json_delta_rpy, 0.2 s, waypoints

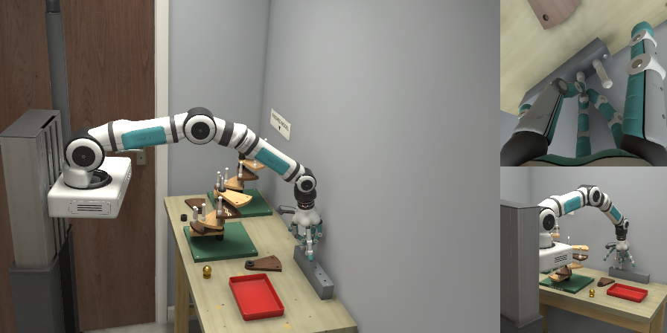R 811 60 97, 18 5 -98, 96 20 18, 7, tips 0 -10 146, 97 -32 142, 6 9 146, -8 10 146, -100 -32 140. Base. Camera 409 -1472 1017, 10 92 -38, 99 -8 7

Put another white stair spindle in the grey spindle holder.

{"arm": {"position": {"x": 0.2, "y": 0.6, "z": -5.1}, "rotation": {"roll": 0.0, "pitch": -0.2, "yaw": 0.0}, "grip": 0.07, "thumb": {"thumb_x": -1.0, "thumb_y": 24.2, "thumb_z": -18.0}, "index": {"index_x": -0.1, "index_y": 0.1, "index_z": 0.1}, "middle": {"middle_x": -14.7, "middle_y": -18.3, "middle_z": -16.1}, "ring": {"ring_x": 17.0, "ring_y": -22.0, "ring_z": -20.0}, "little": {"little_x": -0.7, "little_y": -0.3, "little_z": -0.3}}, "base": {"forward": 0.0, "left": 0.1, "turn_left": 0.0}}
